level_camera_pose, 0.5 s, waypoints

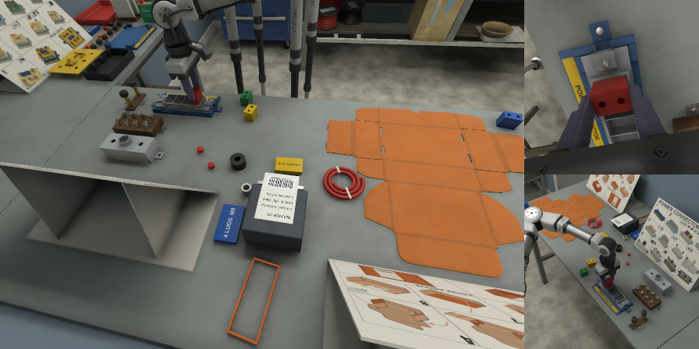R -243 457 662, 0 100 0, -20 0 -98, 39. Base. Camera 524, -6 81 59, 100 7 0
R439614416500600500480500402039 B500500500

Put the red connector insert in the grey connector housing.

R439616416500600500480500402029
